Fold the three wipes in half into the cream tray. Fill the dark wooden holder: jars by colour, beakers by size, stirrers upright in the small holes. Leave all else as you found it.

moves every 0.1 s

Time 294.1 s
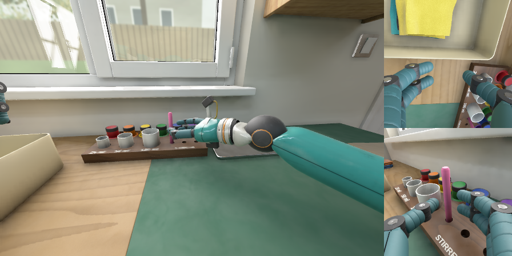C522 R491537341420519557558502581026t500478645i512521647m488521647e593538260 L418518296497598517478483596042t500530645i512471647m488471647e376446227 E488522

R510497493
R511497493
R514497494500499499500
R516496496499499498500
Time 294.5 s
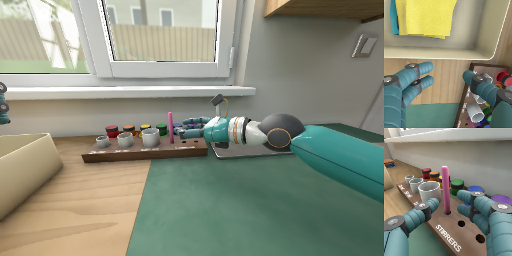C522 R496536338420521556558501582026t500478645i512521647m488521647e598537258 L418518296497598517478483596042t500530645i512471647m488471647e377446227 E488522

R520494498498498497500
R523492499497497496500
R526491501497496494500
R528492503497496493500
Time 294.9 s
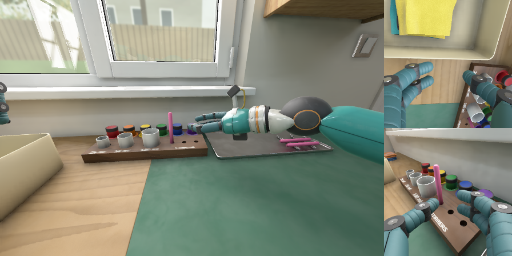C522 R507532338419529552554500584026t500478645i512521647m488521647e610527260 L418518296497598517478483596042t500530645i512471647m488471647e376446227 E488522

R528493504497496492500
R527494504496495492500
R526496505496495491500
R526498506496495489500
